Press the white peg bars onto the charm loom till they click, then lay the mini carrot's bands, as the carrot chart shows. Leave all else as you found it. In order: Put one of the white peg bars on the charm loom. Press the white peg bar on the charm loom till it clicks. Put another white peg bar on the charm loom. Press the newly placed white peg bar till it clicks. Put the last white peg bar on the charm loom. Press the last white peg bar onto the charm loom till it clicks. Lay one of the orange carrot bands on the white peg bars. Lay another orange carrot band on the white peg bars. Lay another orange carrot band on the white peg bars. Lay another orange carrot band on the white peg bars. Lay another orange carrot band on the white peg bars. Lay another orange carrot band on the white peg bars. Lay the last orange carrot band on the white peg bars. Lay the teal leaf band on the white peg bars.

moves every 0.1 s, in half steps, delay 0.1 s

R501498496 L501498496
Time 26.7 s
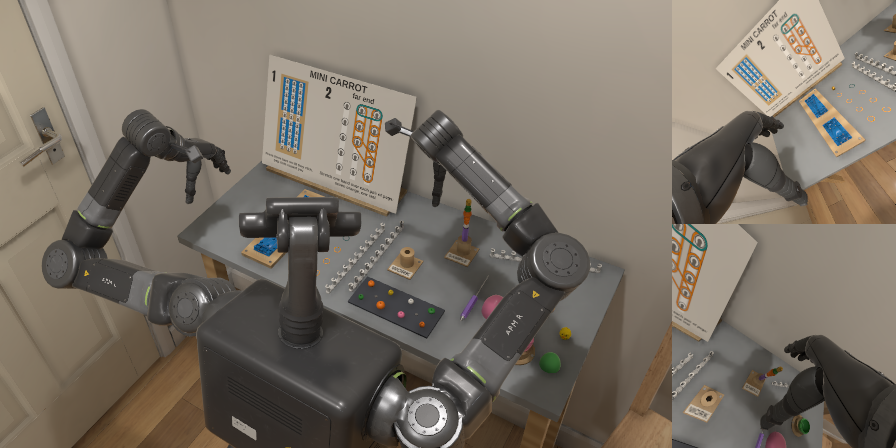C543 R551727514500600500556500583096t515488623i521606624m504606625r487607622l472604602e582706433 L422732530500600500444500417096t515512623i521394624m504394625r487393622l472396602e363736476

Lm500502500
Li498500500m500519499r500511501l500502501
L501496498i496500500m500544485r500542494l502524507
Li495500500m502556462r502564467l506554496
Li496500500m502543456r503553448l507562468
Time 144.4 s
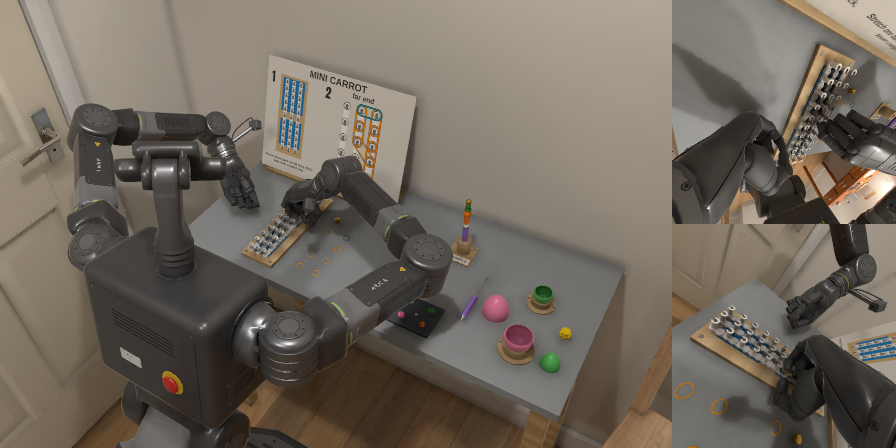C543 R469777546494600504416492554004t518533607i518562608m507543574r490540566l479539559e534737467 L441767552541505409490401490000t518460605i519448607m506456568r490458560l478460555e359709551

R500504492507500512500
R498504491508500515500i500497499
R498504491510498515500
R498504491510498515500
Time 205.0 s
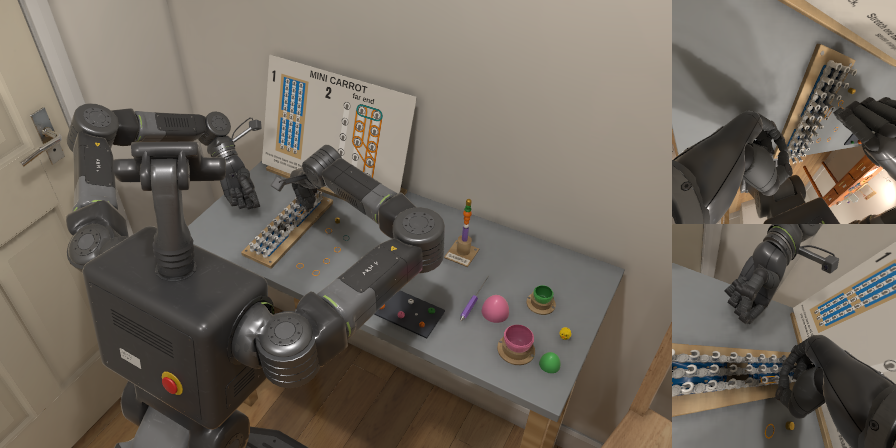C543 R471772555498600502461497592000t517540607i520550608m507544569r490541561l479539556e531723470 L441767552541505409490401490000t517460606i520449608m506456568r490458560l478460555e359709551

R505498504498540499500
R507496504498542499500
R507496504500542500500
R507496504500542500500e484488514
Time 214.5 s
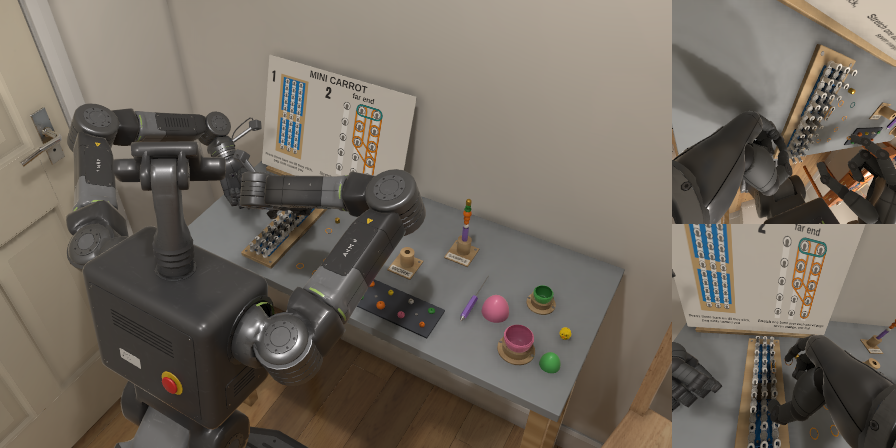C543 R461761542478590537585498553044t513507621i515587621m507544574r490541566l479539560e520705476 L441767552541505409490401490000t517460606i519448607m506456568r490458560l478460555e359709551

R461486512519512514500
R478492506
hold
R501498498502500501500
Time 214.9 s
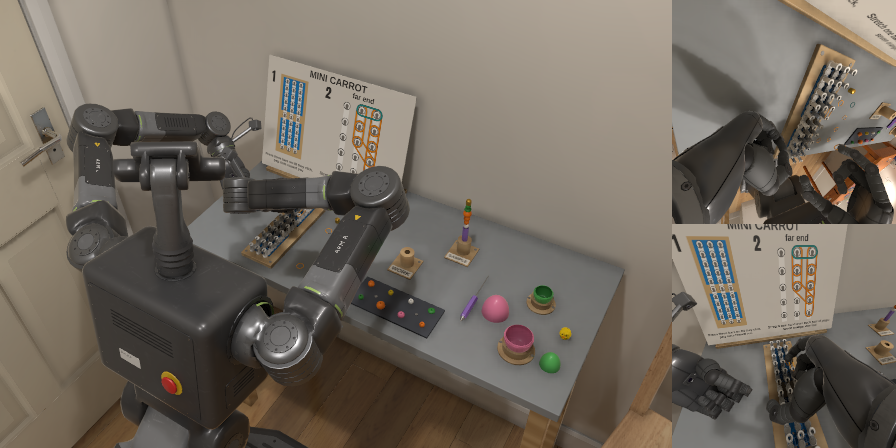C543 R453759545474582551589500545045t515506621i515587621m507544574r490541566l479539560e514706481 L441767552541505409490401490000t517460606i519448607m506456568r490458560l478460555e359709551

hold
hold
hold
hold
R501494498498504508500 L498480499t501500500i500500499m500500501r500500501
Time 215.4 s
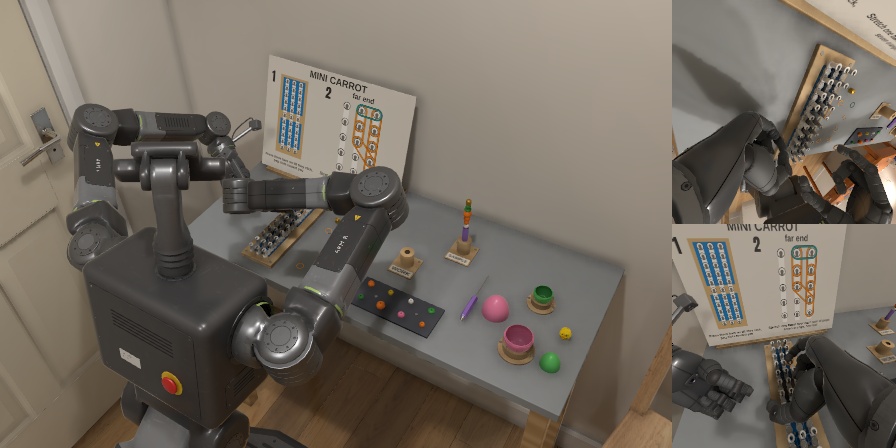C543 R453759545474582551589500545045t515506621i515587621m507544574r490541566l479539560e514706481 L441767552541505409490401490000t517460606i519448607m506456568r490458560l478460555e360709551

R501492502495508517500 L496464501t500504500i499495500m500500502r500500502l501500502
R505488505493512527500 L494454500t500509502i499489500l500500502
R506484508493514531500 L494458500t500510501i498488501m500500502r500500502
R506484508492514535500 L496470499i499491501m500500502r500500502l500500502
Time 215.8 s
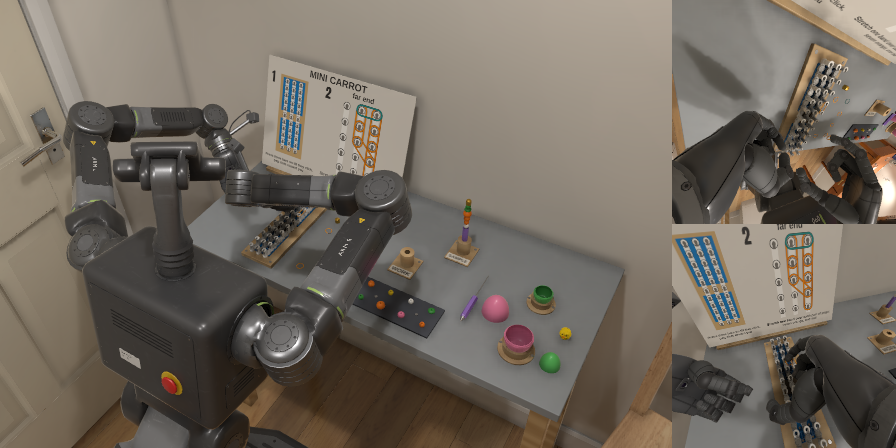C543 R453757546466580550591513540045t515506621i515587621m507544574r490541566l479539560e516708480 L440761553541505409490401490002t517465606i519441607m506456569r490458562l478460556e358706550

R504484509492514537500e522516489 Lm500500502r500500502
R506484510492516537500 Lt500501500i500499500m500500502r500500502
R504484509492516537500 Lm500500503l500500501
R504484507492514537500 Lt500499500i500501500r500501501
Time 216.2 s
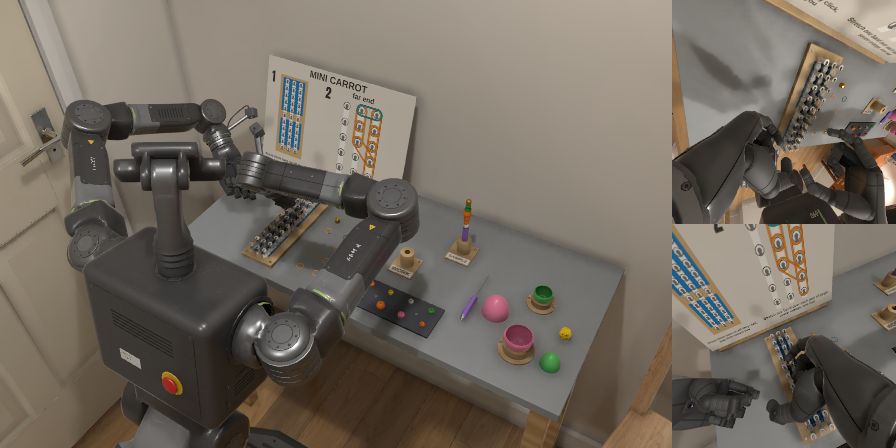C543 R453755548454574550589535530045t515506621i515587621m507544574r490541566l479539560e520711478 L440759553541505409490401490010t517471607i518435608m506456572r490458564l478460558e357705549

R504484507492514537500 Lr500501501
R504484507492514537500 Li500501500l501501501
R502486509492516537500 Lr500501501
R502486509492516537500
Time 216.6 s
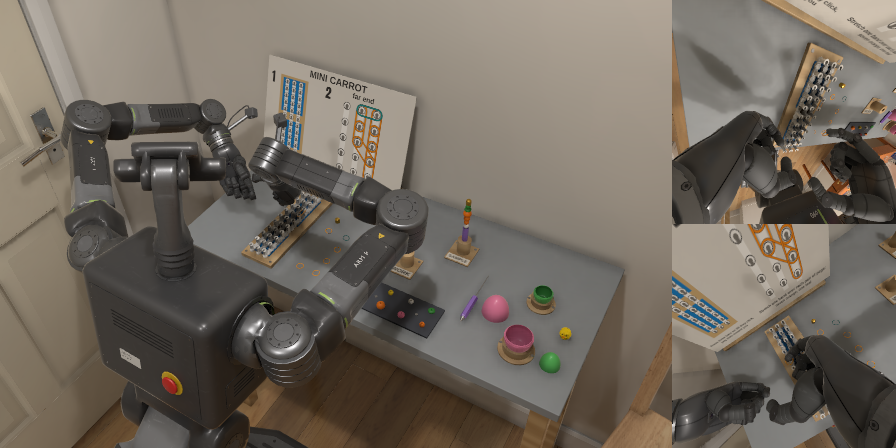C543 R453751551440562551578561517045t515506621i515587621m507544574r490541566l479539560e524717477 L440759553541505409490401490009t517470607i518436608m506456574r490460565l478461559e357705549

R504484507492516537500
R504484507492514537500
R502484507492514537500
R502486507492514537500
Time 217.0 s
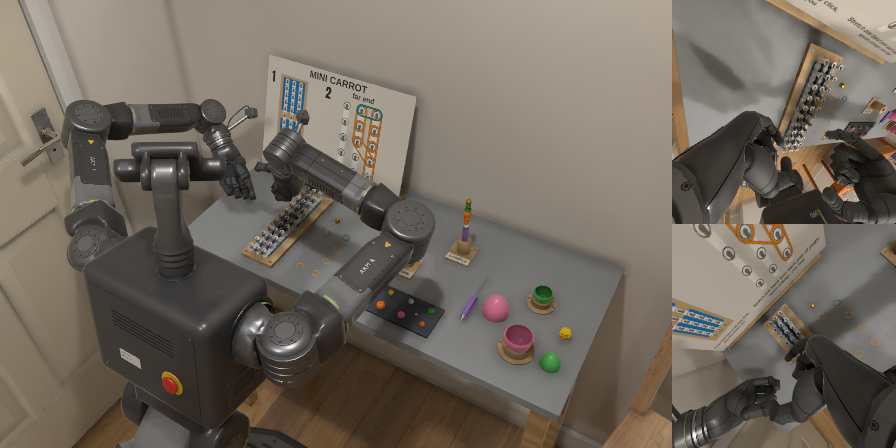C543 R453748553432549555561579505045t515506621i515587621m507544574r490541566l479539560e526722475 L440759553541505409490401490008t517469607i518436608m506456574r490460566l479461560e357705549

R502486507492516537500e508522492
R502486507492516537500
R498484508492514537500e496556501
R498486508492514537500e465620515
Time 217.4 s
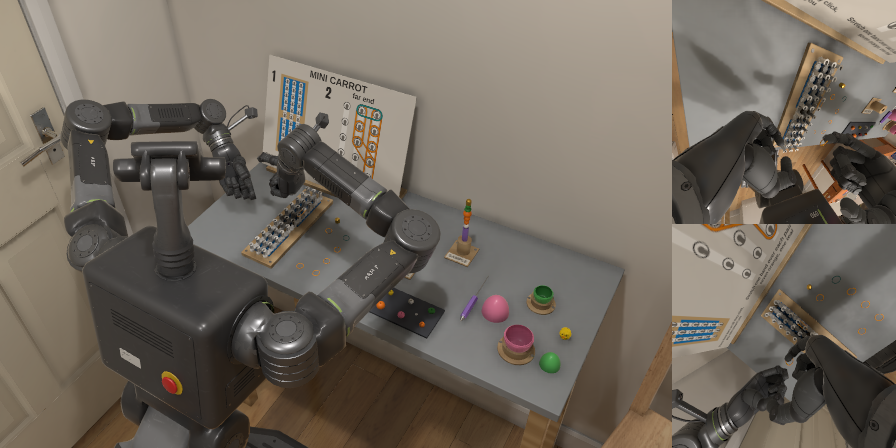C543 R453745555428534560539592495045t515506621i515587621m507544574r490541566l479539560e528727474 L440759553541505409490401490008t517469607i518436608m506456574r490460566l479461560e357705549

R500488508492514535500e431654523
R502488507492516535500e409646522
R502486507492516535500e397620519
R495488509493514533500e400586518
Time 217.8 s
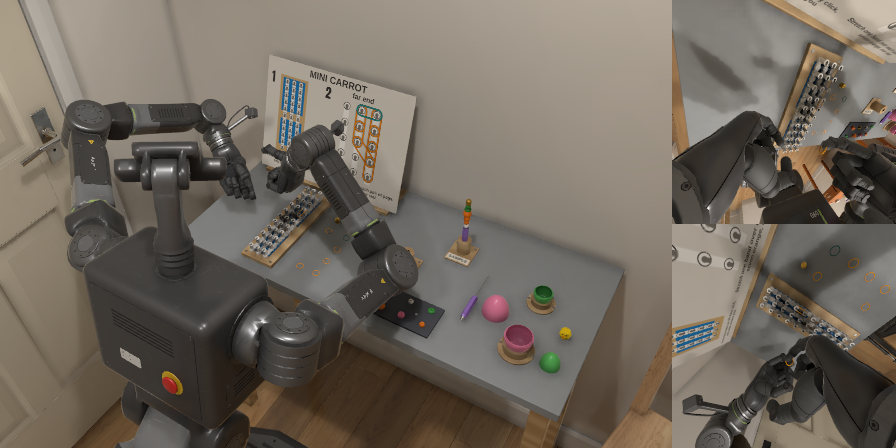C543 R453742557427520565514598486045t515506621i515587621m507544574r490541566l479539560e517752477 L440759553541505409490401490008t517469607i518436608m506456574r490460566l479461560e357705549

R490490512494512528500e410556517
R479494517496508515500e434526515
R470496519498504506500
R475496514
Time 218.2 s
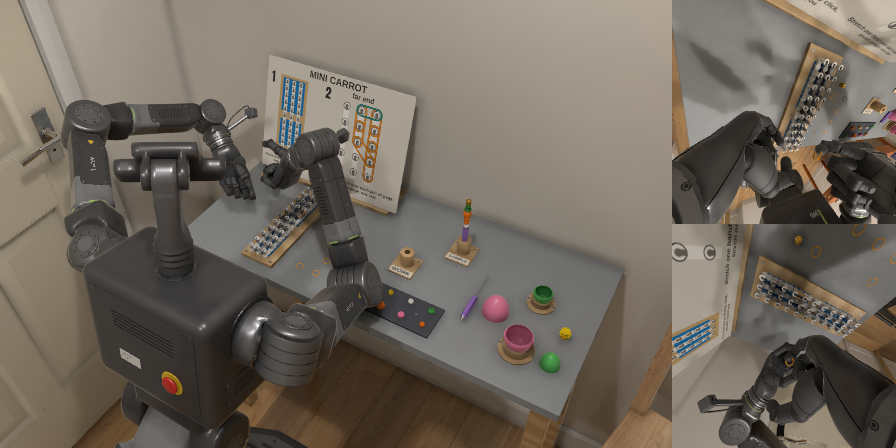C543 R451741561429511570497598481045t515506621i515587621m507544574r490541566l479539560e500765480 L440759553541505409490401490008t517469607i518436608m506456574r490460566l479461560e357705549

hold
R501496498
R501496496
hold
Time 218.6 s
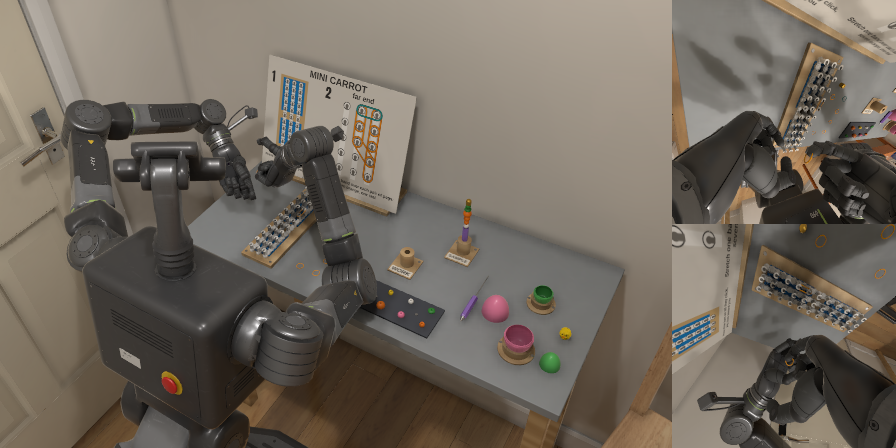C543 R448741562429511570497598482045t515506621i515587621m507544574r490541566l479539560e498764481 L440759553541505409490401490008t517469607i518436608m506456574r490460566l479461560e357705549

hold
Rt503501500i500502500m499500501
Rt527515501i501512499m499501515r500499504l500500501
Rt550537492i505533493m497524543r499504529l500500513
Rt554559476i509547482m497575547r496542553l494518538
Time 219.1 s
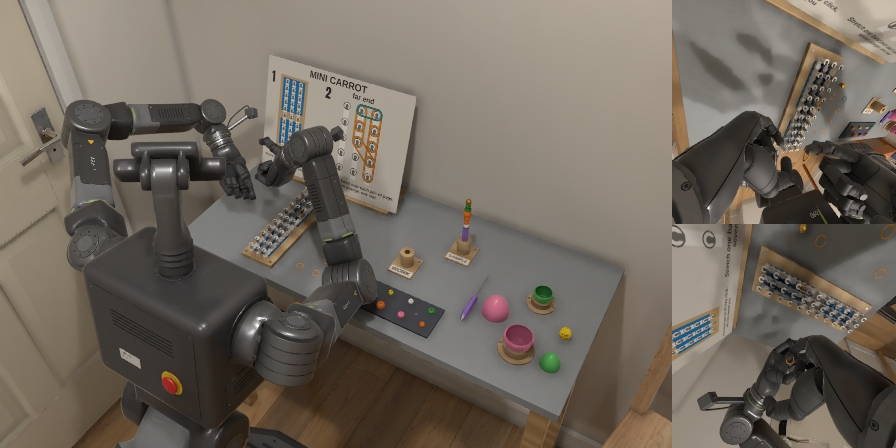C543 R448741562429511570497598482042t530512622i516594621m506543582r490540568l478539560e498764481 L440759553541505409490401490008t517469607i518436608m506456574r490460566l479461560e357705549

Rt531570461m499606513r493595534l485558539
Rt493567459i507519487m501587485r494599503l478579514
Rt483542473i504508493l486563492
Rt484521486i503505494m501506495r499514491l494527487
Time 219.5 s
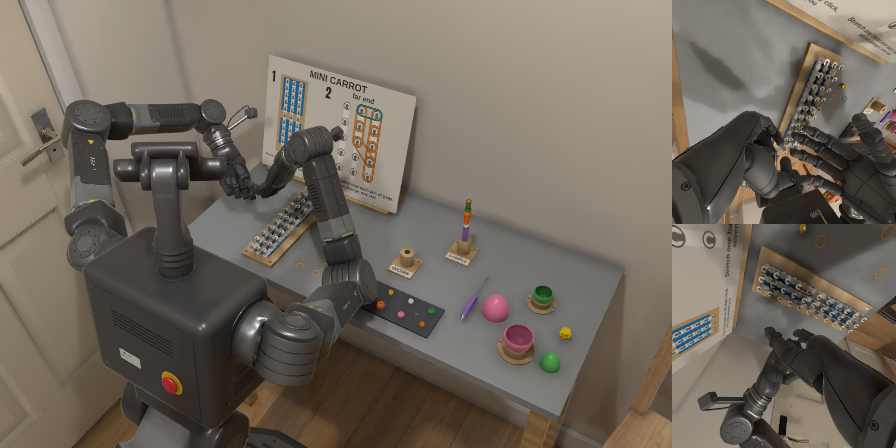C543 R448741562429511570497598482036t571592580i525637604m504647608r483633608l461603600e498764481 L440759553541505409490401490008t517469606i518436608m506456574r490460566l479461560e357705549

Rt495500503i502497503m500476517r500493505l498507494
Rt492490513i502486512m500426520r503449520l500487508
Rt484482519i502479516m501396482r506409495l511444510
Rt475480515i501477515m501417445r507410457l519421481
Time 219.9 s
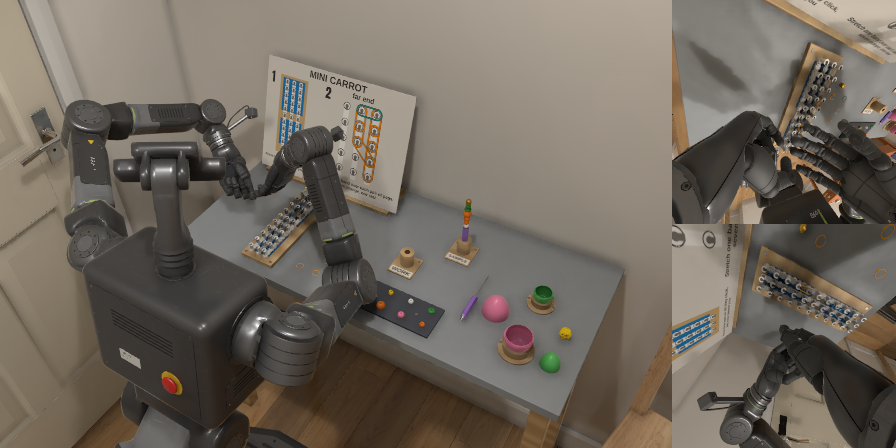C543 R448741562429511570497598482006t556596583i528632608m504602627r485611618l459610595e498764481 L440759553541505409490401490008t517469606i518436608m506456574r490460566l479461560e357705549

Rt480487508i501484509m501460445r504447441l517437456
Rt488492504i500489505r501487457l510475456
Rt497497501m500499493l504497480
Rt499498500m500501494r500500494l501500495
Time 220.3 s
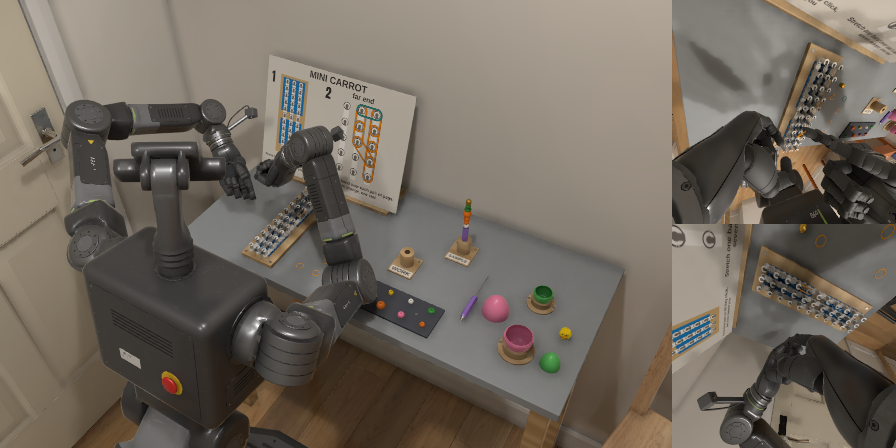C543 R448741562429511570497598482000t533579595i529611620m505539569r490538562l478537559e498764481 L440759553541505409490401490008t517469606i518436608m506456574r490460566l479461560e357705549

Rr500500498l500500498
R497498495l500500498
R489500489l500500498e477512502
R480500484l500500498e460520501
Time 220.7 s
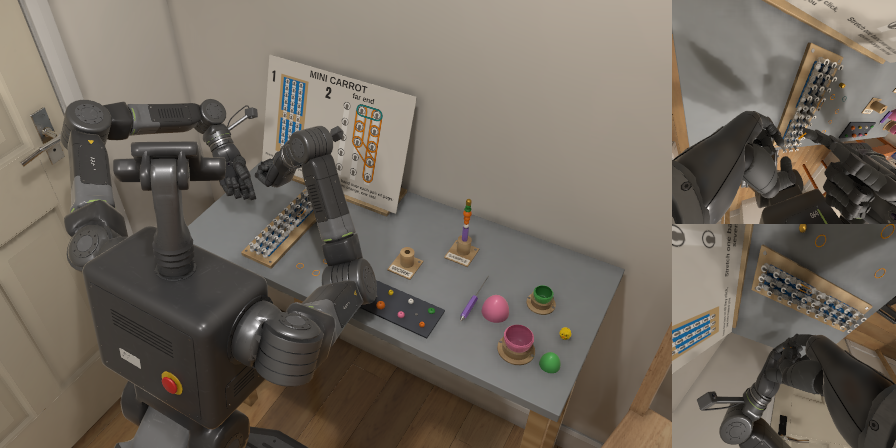C543 R448741562429511570497598482000t533578595i529610621m505540564r490538559l478537556e498764481 L440759553541505409490401490008t517469606i518436608m506456574r490460566l479461560e357705549

R474500480e454522500
R476500481e461518499
R481502484e469514500
R489500489e479510500
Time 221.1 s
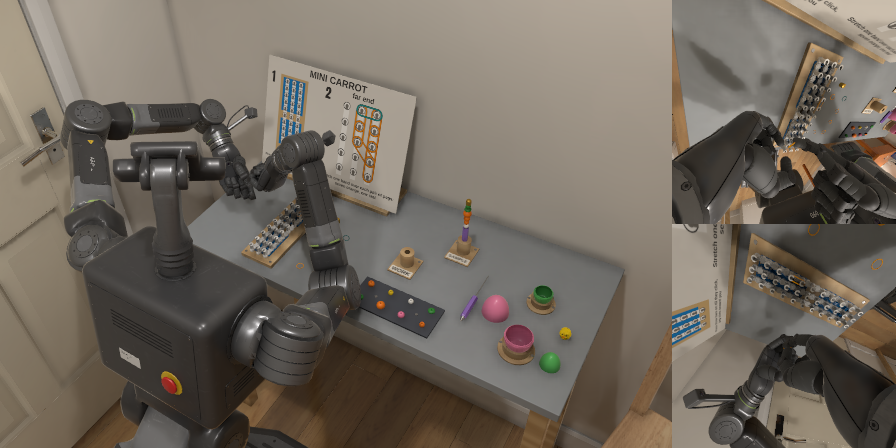C543 R443741559429511570497598482000t533578595i529610621m505540564r490538559l478537554e490768481 L440759553541505409490401490008t517469606i518436608m506456574r490460566l479461560e357705549

R490500491e484506500
R492498492e488504499
Re492502500
R499498496
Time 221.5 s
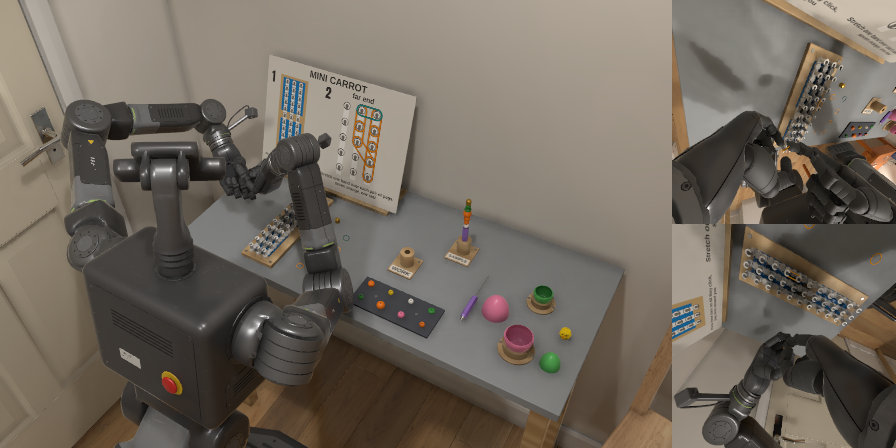C543 R441742557429511570497598482000t533578595i529610621m505540564r490538559l478537554e486770481 L440759553541505409490401490008t517469606i518436608m506456574r490460566l479461560e357705549

hold
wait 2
Lt500496500i500505500
hold
Li500506500
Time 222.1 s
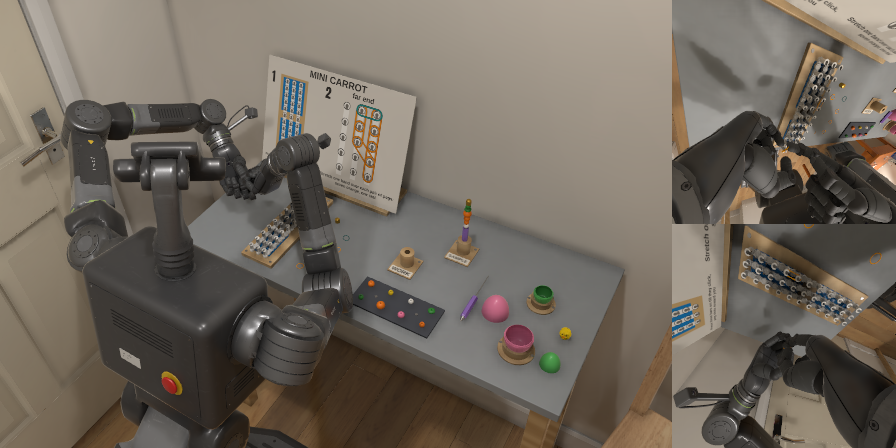C543 R441742557429511570497598482000t533578595i529610621m505540564r490538559l478537554e486770481 L440759553541505409490401490007t517469607i518437608m506456574r490460566l479461560e357705549

Lt500498500i501506500
Li501506500
Lt500498500i501506500
Lt500498500i500505499
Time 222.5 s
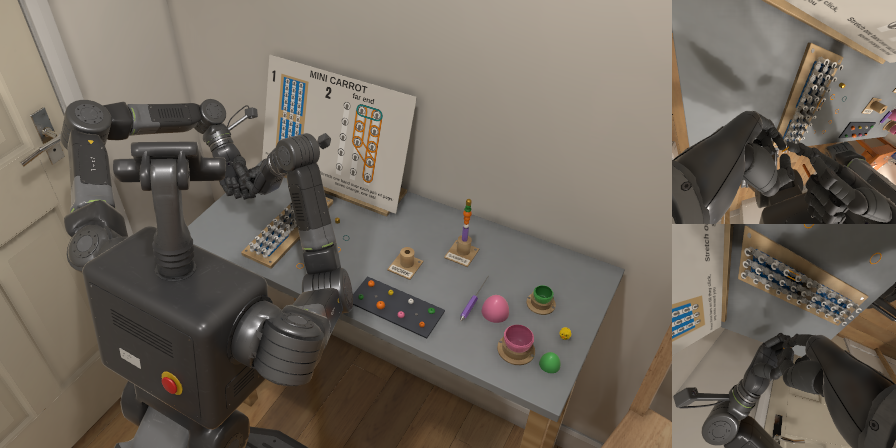C543 R441742557429511570497598482000t533578595i529610621m505540564r490538559l478537554e486770481 L440759553541505409490401490000t517465607i519444609m506456574r490460566l479461560e357705549

Lt500497500i500505499
Lt500497500i501505498
Lt500496500
Lt500495500
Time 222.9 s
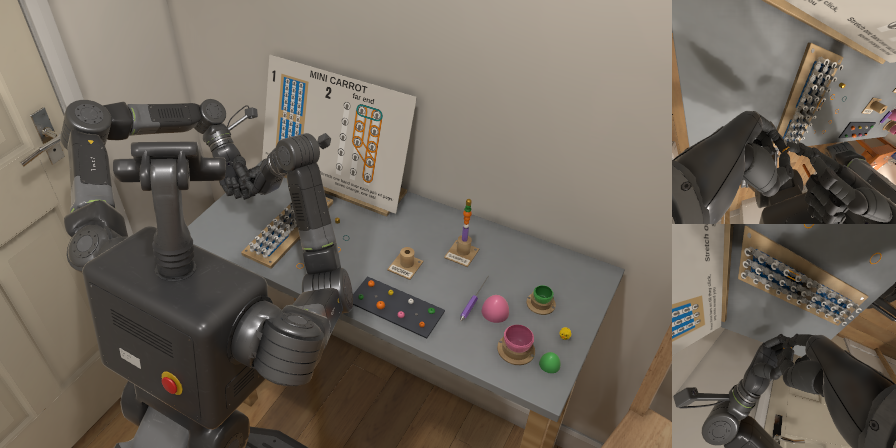C543 R441742557429511570497598482000t533578595i529610621m505540564r490538559l478537554e486770481 L440759553541505409490401490000t517462607i519449608m506456574r490460566l479461560e357705549

hold
Lt500495499
Lt500497498i500504498
Lt500494496i501507496m500500497r500500498l500500498
Lt501492494i502509494r500500497l501500497
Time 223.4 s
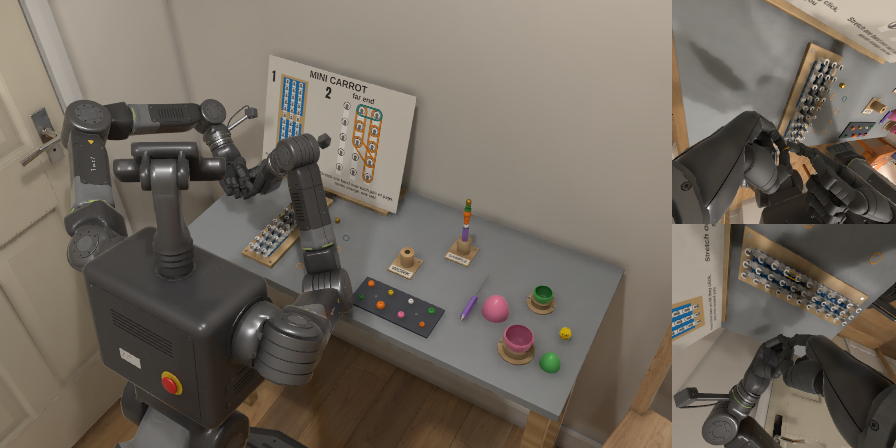C543 R441742557429511570497598482000t533578595i529610621m505540564r490538559l478537554e486770481 L440759553541505409490401490000t518460607i519450608m506456574r490460566l479461560e357705549

Lm500500497
Lm500500497r500500497l501499497
Lm500500497r500500497
Lm500500497l500500498
R504498499 Lm500500497r500500497l500500498
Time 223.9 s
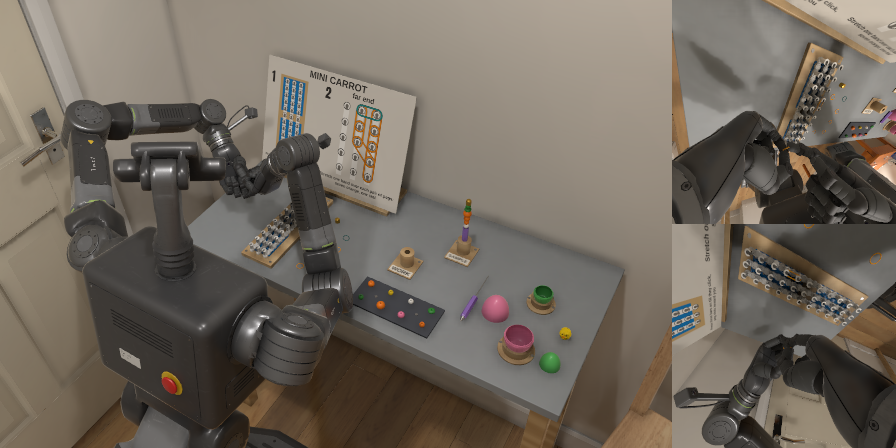C543 R441742557429511570497598482000t533578595i529610621m505540564r490538559l478537554e486770481 L440759553541505409490401490000t518460607i519450608m507456569r490460561l479460555e357705549

R507498498 Lm500500497l500500498
R511498499e513498499 Lm500500497r500499497l500499498
R511498499e517496498 Lm500500497l500499498
R512498501e517496498 Lr500499498
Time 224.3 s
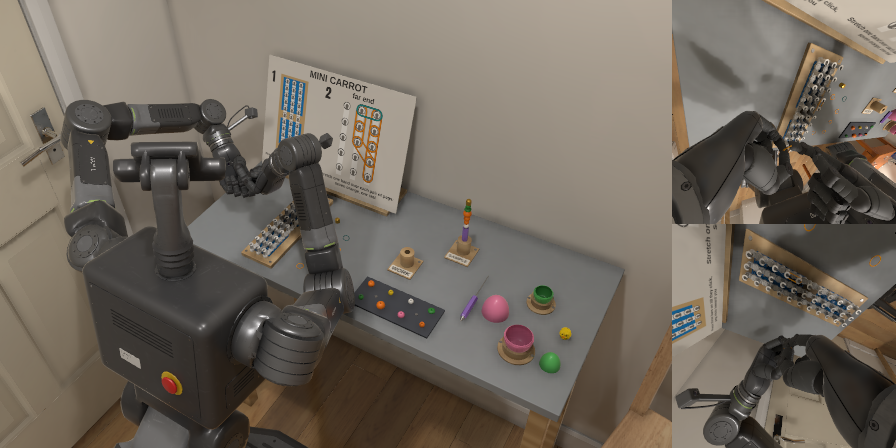C543 R443742558429511570497598482000t533578595i528609621m505540564r490538559l478537554e487770481 L440759553541505409490401490000t518460607i519450608m507456565r490460558l479460553e357705549

R511498499i501501500e513496499 Lm500499498r500499498
Re511498499 Ll500499499
R505498497 Lr499499499
Ri502501500 Lr499498499
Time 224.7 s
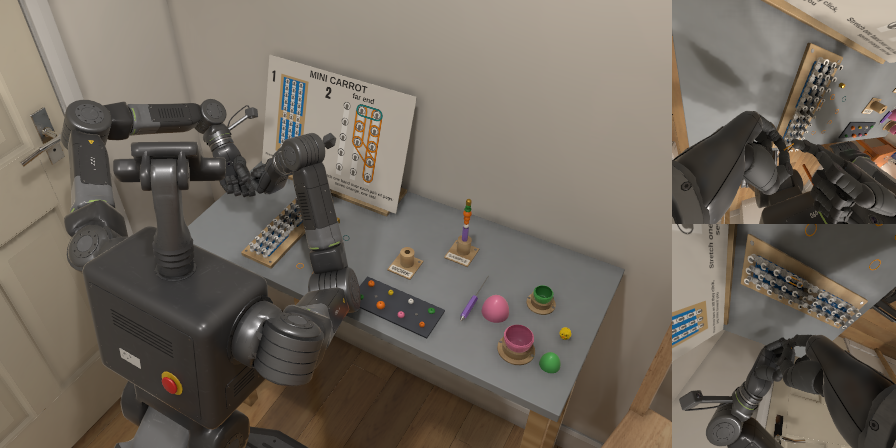C543 R444742558429511570497598482000t533578595i527609621m505540564r490538559l478537554e490770480 L440759553541505409490401490000t518460607i519450608m507455563r490459556l478459551e357705549

hold
Ri503501500
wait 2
R504498499
R506498500
R509498498i503502499
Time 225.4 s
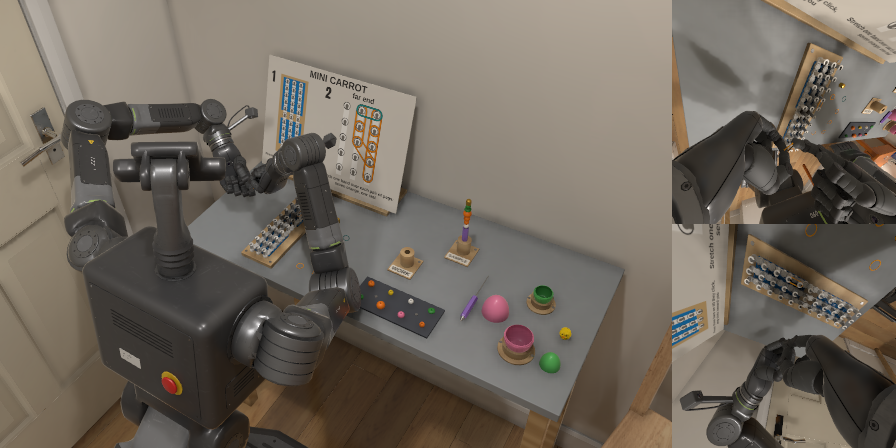C543 R444742558429511570497598482000t533578595i528609622m505540564r490538559l478537554e490769480 L440759553541505409490401490000t518460607i519450608m507455563r490457556l478458551e357705549

R511498499e515496500
R511498499e517496498
R511500499e515496498
R509498498
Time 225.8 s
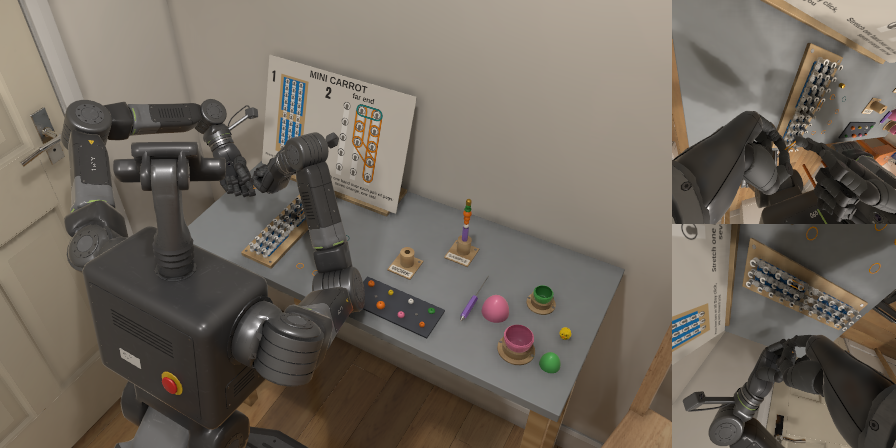C543 R446742558429511570497598481000t533578595i528610622m505540564r490538559l478537554e492769480 L440759553541505409490401490000t518460607i519450608m507455563r490457556l478458551e357705549

Ri504502499
Ri504502498
hold
hold
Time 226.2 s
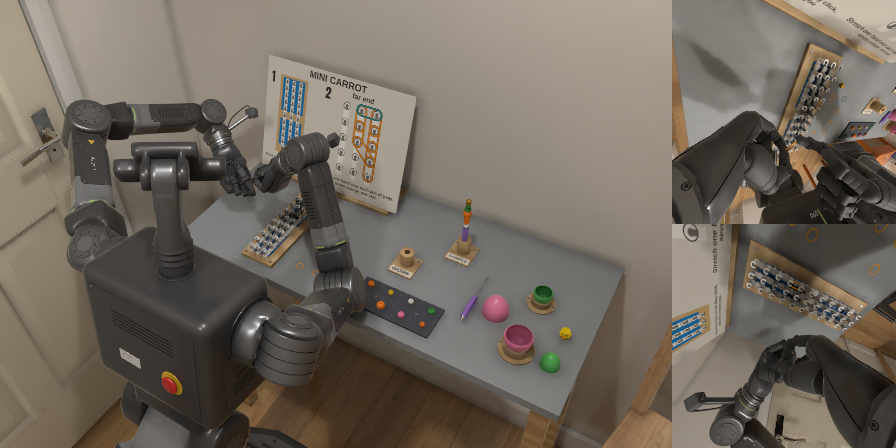C543 R446742559429511570496598481000t533578595i528609621m505540564r490538559l478537554e493769480 L440759553541505409490401490000t518460607i519450608m507455563r490457556l478458551e358705549

R507500498
R511500499
R513500499e515494498
R513498499e517494498
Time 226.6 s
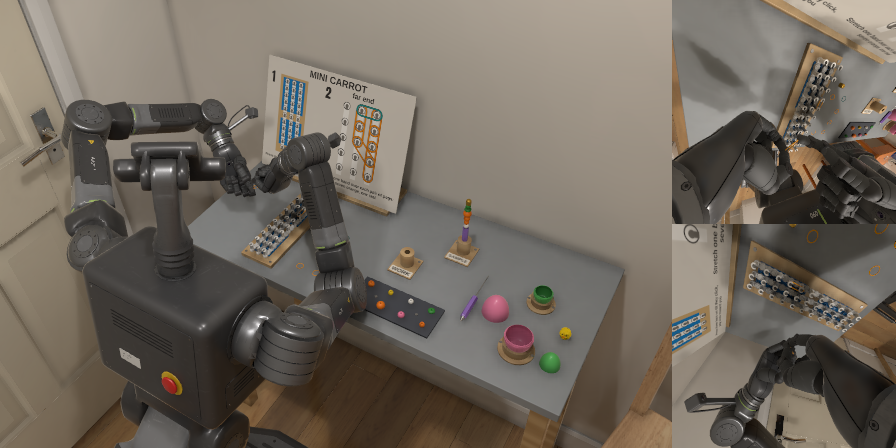C543 R447742559429510570496598481000t533578595i528610621m505540564r490538559l478537554e493769480 L440759553541505409490401490000t518460607i519450608m507455563r490457556l478458551e358705549

Re513494499
Ri505502500
hold
hold
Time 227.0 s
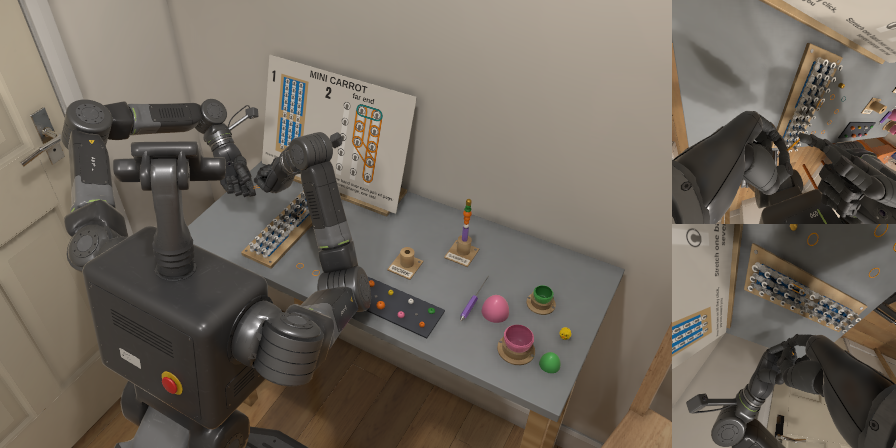C543 R447742559429510570496598481000t533578595i528610621m505540564r490538559l478537554e495768480 L440759553541505409490401490000t518460607i519450608m507455563r490457556l478458551e358705549

Ri505502499
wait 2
R504504499 Lt501489494i502510493
R504510499i505502498 Lt501489493
R503514497 Li502511492
R501514496i505503498e510506494 Lt501489493
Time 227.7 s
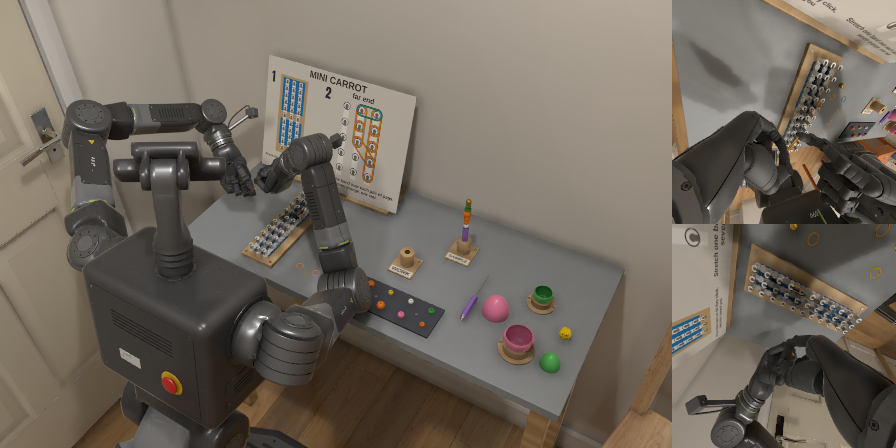C543 R447743559429511570496598481000t533578595i529609622m505540564r490538559l478537554e495769479 L440759553541505409490401490000t518460607i520450608m507455563r490457556l478458551e358705549

R499514496i505504498
R499514496i505505498
R499512496
R497516497i505506498
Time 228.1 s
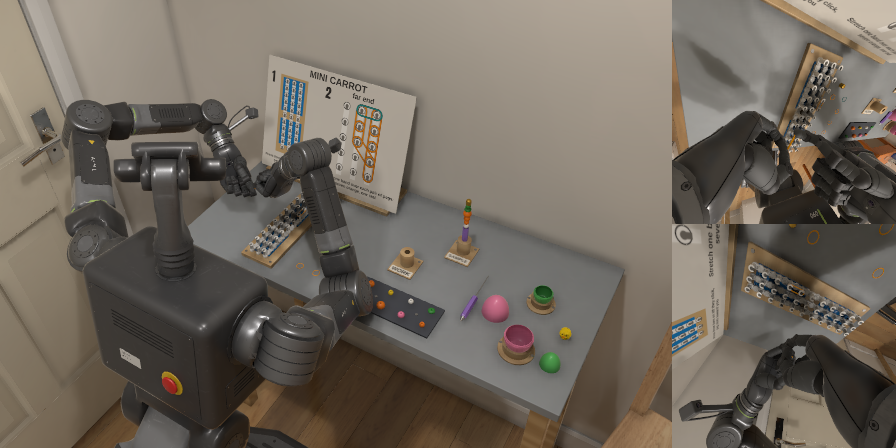C543 R446745559429510570496598482000t533578595i529608622m505540564r490538559l478537554e495770478 L440759553541505409490401490000t518460606i520450607m507455563r490457556l478458551e358705549

R497520497
R497524495
R502498499500500500500 L502498499
Ri504505497
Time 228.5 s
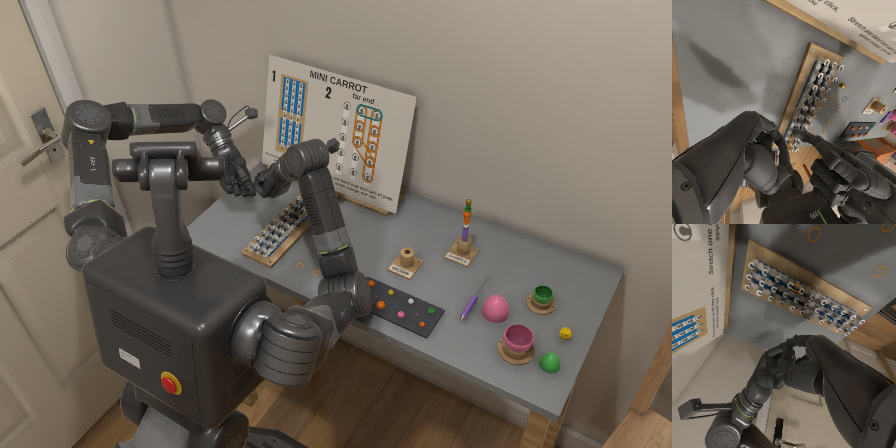C543 R446745558429510570497598483000t533578595i529609622m505540564r490538559l478537554e495771478 L440759553541505409490401490000t518460606i520450607m507455563r490457556l478458551e358705549

hold
hold
Ri503504498
R501496498500500500500 L498492499
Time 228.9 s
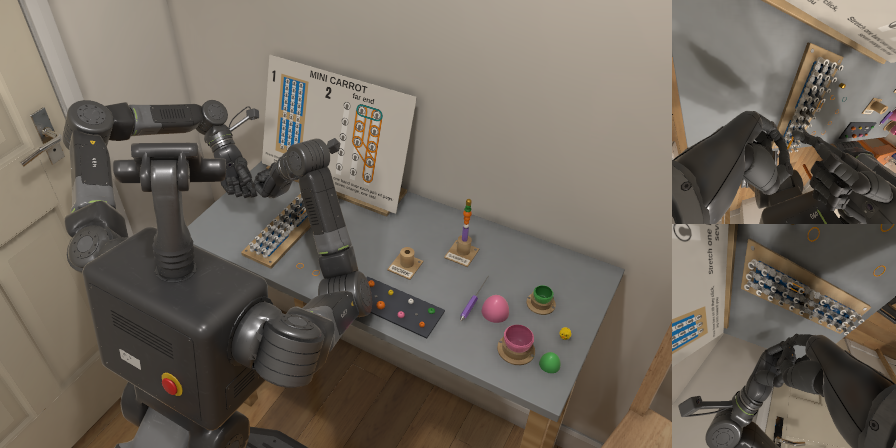C543 R446745558429510570496598483000t533578595i530610621m505540564r490538559l478537554e495771478 L441759553541505409490401490000t518460606i520450607m507455563r490457556l478458551e358706550

R501494498 L499490498
R502490499e488498505 L499484498
R503486497i502504499e486496506 L499478498
R503482497e488494507 L499470496
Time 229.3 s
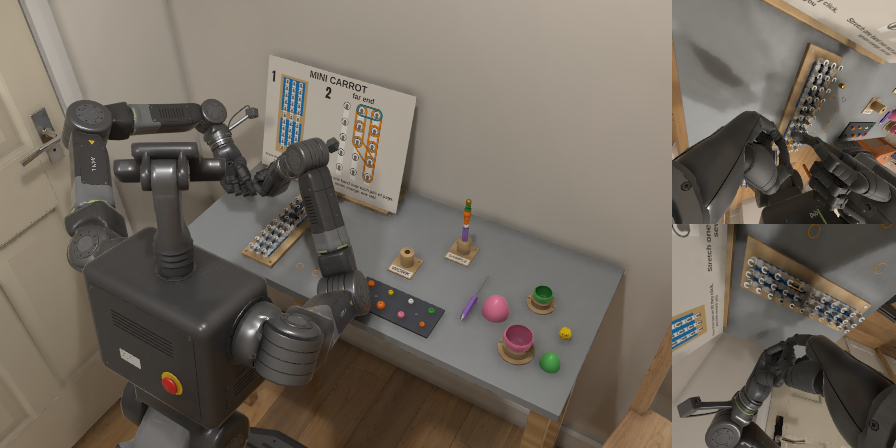C543 R445744559429509569495598482000t533578595i530610621m505540564r490538559l478537554e494770479 L440758553541505409490401490000t518460606i520450607m507455563r490457556l478458551e358705549

R505480497i502503499e492490508 L499466496
R505478497e489488509 L501464498
R503478497e489488511 L502464501
R502478499e489486511 L502462499e496502499
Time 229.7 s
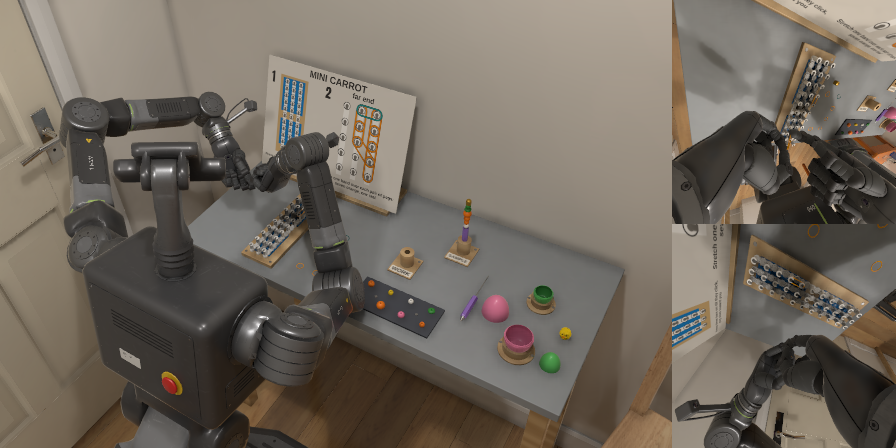C543 R445740558429509569495598482000t533578595i529609622m505540564r490538559l478537554e491769481 L440753553541505409490401490000t518460606i520450607m507455563r490457556l478458551e357703549

R504478499e489486509 L502462499e494506500
R504480499e491486510 L502464501
R505482497i503506497e492490508 L502468499
R505488497 L504474499
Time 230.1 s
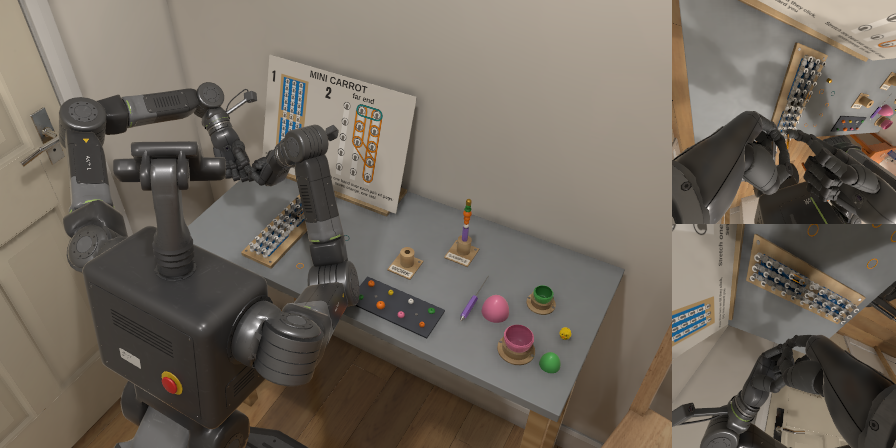C543 R445736558429509569495598483000t533578595i528608622m505540564r490538559l478537554e489766483 L441747554541505409490401490000t518460606i520450607m507455563r490457556l478458551e356703548

R502490499i503508497 L502478499
R502496499i503509496 L501486498
Ri504509496
Ri504509496 L501492496
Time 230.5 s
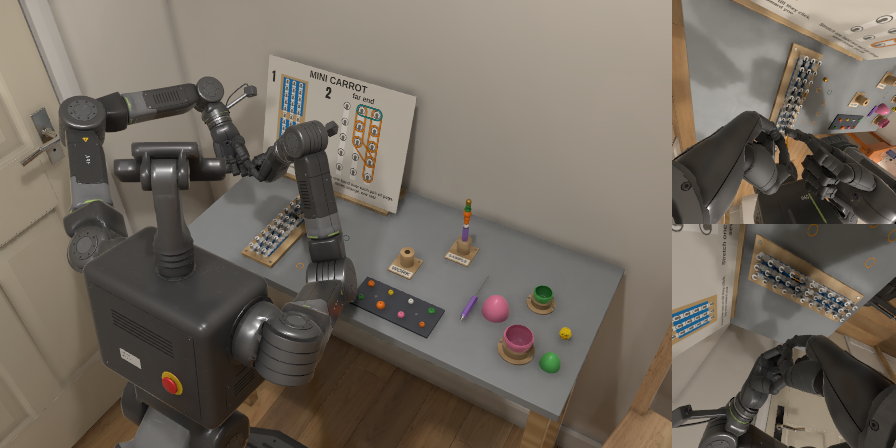C543 R445733559429509570495598483000t533578595i528608622m505540564r490538559l478537554e488765484 L441744554541505409490401490000t518460606i520450607m507455563r490457556l478458551e357702548

hold
Ri504510496
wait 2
R507500498 Lt502486491i503514490
R509498498
R513496499 Lt502485491
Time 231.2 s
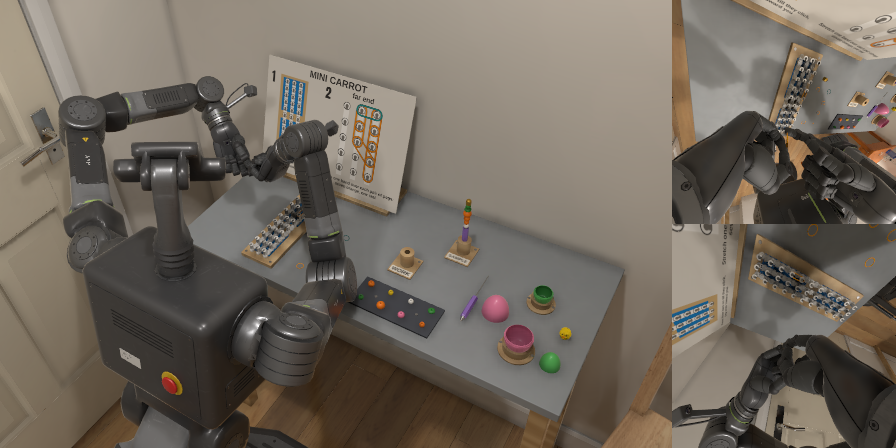C543 R445733558429509570495598483000t533578595i529610622m505540564r490538559l478537554e488765484 L441743554541505409490401490000t518459606i520450607m507455563r490457556l478458551e357702548

R513496499
R513494499 L499494498
R513494499
R513492499
